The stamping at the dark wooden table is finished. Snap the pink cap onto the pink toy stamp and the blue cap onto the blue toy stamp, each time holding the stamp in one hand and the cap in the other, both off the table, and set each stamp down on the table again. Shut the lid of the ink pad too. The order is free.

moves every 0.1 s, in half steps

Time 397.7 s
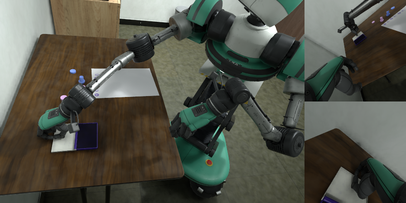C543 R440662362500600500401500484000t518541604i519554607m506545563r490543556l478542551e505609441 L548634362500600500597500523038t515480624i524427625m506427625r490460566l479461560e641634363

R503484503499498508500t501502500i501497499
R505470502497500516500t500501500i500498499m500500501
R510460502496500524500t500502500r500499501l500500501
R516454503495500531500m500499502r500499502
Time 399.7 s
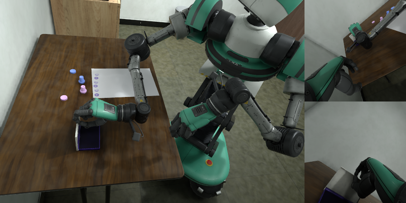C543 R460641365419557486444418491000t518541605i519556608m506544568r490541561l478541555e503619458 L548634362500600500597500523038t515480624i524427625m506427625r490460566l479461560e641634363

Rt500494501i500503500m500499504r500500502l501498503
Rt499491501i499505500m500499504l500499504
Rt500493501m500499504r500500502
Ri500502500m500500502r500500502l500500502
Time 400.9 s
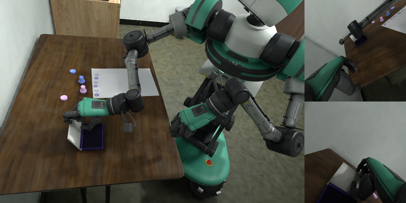C543 R458646365449586492416448486018t517525606i517572607m506544574r490540566l479539559e501616459 L548634362500600500597500523038t515480624i524427625m506427625r490460566l479461560e641634363

R498506499505500463500i500500501
R516506503503500477500i500499500
R533506506501500492500i500498500
R538512508500500500500
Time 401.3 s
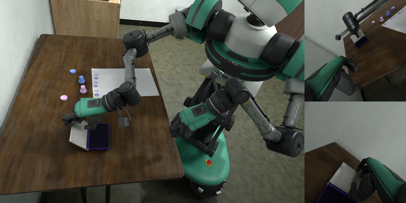C543 R461648366465593494408464484021t517522606i517572607m506544574r490540566l479539559e501615459 L548634362500600500597500523038t515480624i524427625m506427625r490460566l479461560e641634363

R536516507500500504500
R533518506
R529518504
R522520505
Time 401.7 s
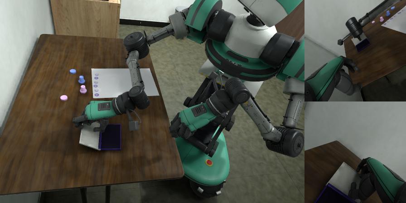C543 R468651367463593494409463484021t516522606i517572607m507544574r490540566l479539559e502618459 L548634362500600500597500523038t515480624i524427625m506427625r490460566l479461560e641634363

R520520504501500498500e501504503
R520522504501500492500e499502502
R520520504503500484500
R522516505505500474500
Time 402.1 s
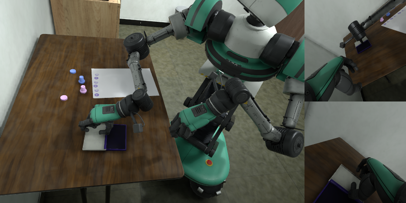C543 R472656368468595495407468484020t516522606i517571607m507544574r490540566l479539559e502619460 L548634362500600500597500523038t515480624i524427625m506427625r490460566l479461560e641634363

R523512503506500466500
R518512504505502463500
R514512504506502466500
R508512501503500477500
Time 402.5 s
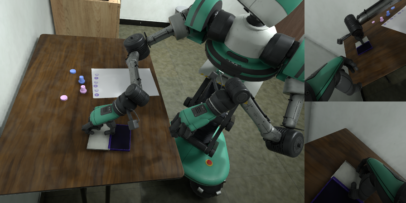C543 R477659368493600499402493484020t516523606i517571607m507544574r490540566l479539559e502619459 L548634362500600500597500523038t515480624i524427625m506427625r490460566l479461560e641634363

R503514499
R502518501t501499501
R502522501
hold
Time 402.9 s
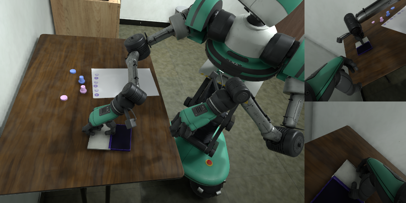C543 R478659368498600499401498483019t516523605i517571607m506544574r490540566l479539559e503619459 L548634362500600500597500523038t515480624i524427625m506427625r490460566l479461560e641634363

hold
R499522502t502498502
hold
R501522503502500501500t503497503
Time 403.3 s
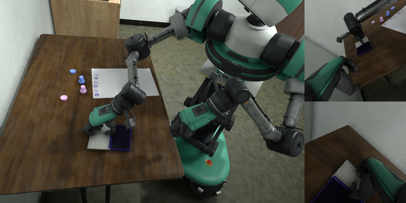C543 R478660368499600499401498483019t516523605i517571607m506544574r490540566l479539559e503619459 L548634362500600500597500523038t515480624i524427625m506427625r490460566l479461560e641634363

R500526500503500493500
R500530500505500485500
R500528500505500489500
Rt503497503
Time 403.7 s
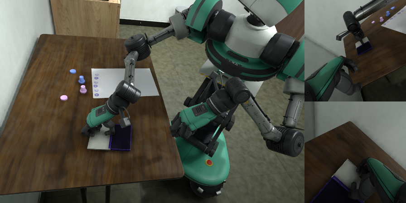C543 R477660368508600501402508483020t516522606i517571607m507544574r490540566l479539559e503619458 L548634362500600500597500523038t515480624i524427625m506427625r490460566l479461560e641634363

hold
Ri500501501
R504524502502500501500
R502528501504500491500
R502532501505500483500
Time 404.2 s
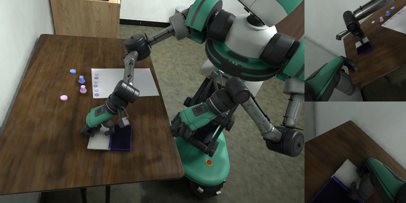C543 R477661368511599501402511483020t517521607i517570605m507544574r490540566l479539559e503619457 L548634362500600500597500523038t515480624i524427625m506427625r490460566l479461560e641634363

R504532502504500486500i499503503
Rt500501499i499504505
R506532501504500495500t498502498i498504506
Ri498505506
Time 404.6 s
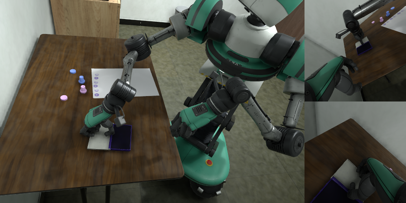C543 R477661368515599501402515483021t519521608i517569604m507544574r490540566l479539559e503619457 L548634362500600500597500523038t515480624i524427625m506427625r490460566l479461560e641634363

Ri498505507
R505534502506498492500i498506507
R504538502506498481500
R504542502508498471500i499507507
